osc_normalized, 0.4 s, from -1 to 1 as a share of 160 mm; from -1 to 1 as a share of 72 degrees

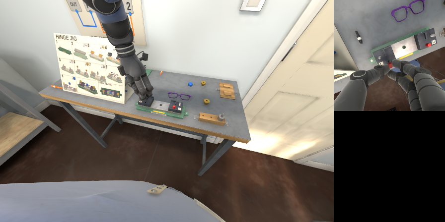R 446 281 97, 2 -12 -99, -32 -94 11, 0, tips 0 -10 176, 15 15 178, -15 6 176. Base. Camera 127 29 426, 62 25 -75, 38 -93 0

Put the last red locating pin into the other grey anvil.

[-0.003, 0.007, -0.030, 0.016, -0.005, 0.007, 1.00, 0.000, 0.000, 0.000, 0.000, 0.000, 0.000, 0.000, 0.000, 0.000, 0.000, 0.000, 0.000]
